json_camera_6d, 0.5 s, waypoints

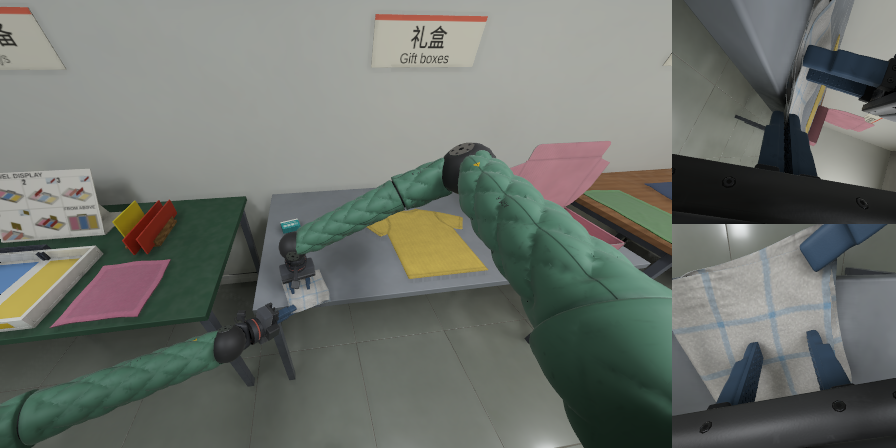R -129 230 809, 0 78 63, -94 21 -26, 45. L -147 286 744, 66 -14 73, 25 -88 -40, 3. Base. Camera 700, 0 -78 -62
{"right": {"position": [-0.129, 0.230, 0.809], "rotation": [0.335, 0.592, -0.733, -0.942, 0.208, -0.263], "gripper": 0.045}, "left": {"position": [-0.147, 0.286, 0.744], "rotation": [-0.703, -0.451, 0.550, 0.253, -0.881, -0.400], "gripper": 0.003}, "base": [0.000, 0.000, 0.000]}

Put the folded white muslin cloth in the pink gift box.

{"right": {"position": [-0.129, 0.231, 0.810], "rotation": [0.336, 0.592, -0.733, -0.942, 0.212, -0.261], "gripper": 0.045}, "left": {"position": [-0.148, 0.289, 0.746], "rotation": [-0.703, -0.449, 0.552, 0.249, -0.882, -0.399], "gripper": 0.000}, "base": [0.000, 0.000, 0.000]}
